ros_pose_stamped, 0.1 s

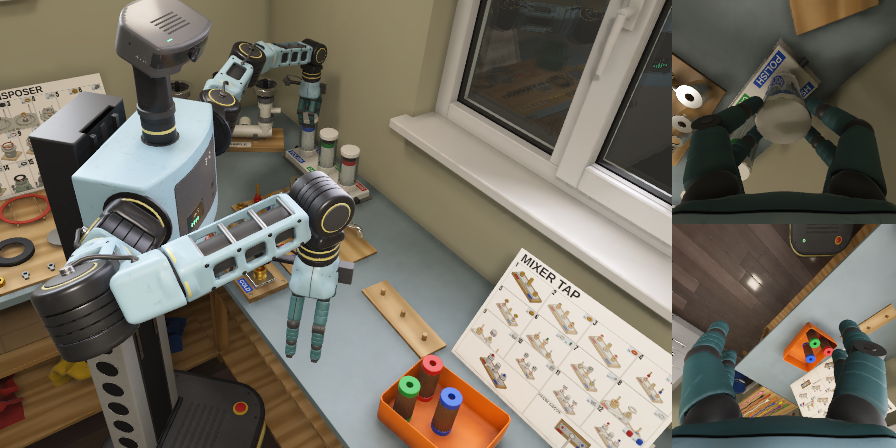R 401 -265 402, 0 0 -100, 0 100 0, 112, tips 19 -66 131, 19 66 131, -19 66 131, -19 -66 131. L 181 784 170, 0 0 -100, 5 100 0, 41, tips 19 28 130, 19 -29 131, -19 -30 131, -19 29 131. Base. Camera 487 -843 1061, -9 77 -63, 98 17 8
right_pose: {position: {x: 0.4007, y: -0.2654, z: 0.4019}, orientation: {x: 0.000, y: -1.000, z: 0.000, w: 0.001}}
right_gripper: {position: 0.1117}
right_thumb: {thumb_x: 0.0186, thumb_y: -0.0658, thumb_z: 0.1312}
right_index: {index_x: 0.0186, index_y: 0.0657, index_z: 0.1312}
right_middle: {middle_x: -0.0186, middle_y: 0.0657, middle_z: 0.1312}
right_ring: {ring_x: -0.0186, ring_y: -0.0657, ring_z: 0.1312}
left_pose: {position: {x: 0.1808, y: 0.7836, z: 0.1699}, orientation: {x: 0.025, y: 1.000, z: -0.002, w: 0.000}}
left_gripper: {position: 0.0412}
left_thumb: {thumb_x: 0.0192, thumb_y: 0.0282, thumb_z: 0.1303}
left_index: {index_x: 0.0186, index_y: -0.0293, index_z: 0.1309}
left_middle: {middle_x: -0.0186, middle_y: -0.0303, middle_z: 0.1309}
left_ring: {ring_x: -0.0186, ring_y: 0.0293, ring_z: 0.1309}
base: {forward: 0.0000, left: 0.0000, turn_left: 0.000}

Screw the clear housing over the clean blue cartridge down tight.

right_pose: {position: {x: 0.4009, y: -0.2653, z: 0.4018}, orientation: {x: 0.000, y: -1.000, z: -0.001, w: 0.001}}
left_pose: {position: {x: 0.1818, y: 0.7838, z: 0.1706}, orientation: {x: 0.063, y: 0.998, z: 0.002, w: 0.000}}
left_gripper: {position: 0.0420}
left_thumb: {thumb_x: 0.0193, thumb_y: 0.0302, thumb_z: 0.1303}
left_index: {index_x: 0.0186, index_y: -0.0314, index_z: 0.1309}
left_middle: {middle_x: -0.0186, middle_y: -0.0324, middle_z: 0.1309}
left_ring: {ring_x: -0.0186, ring_y: 0.0313, ring_z: 0.1309}
base: {forward: 0.0000, left: -0.0001, turn_left: 0.000}
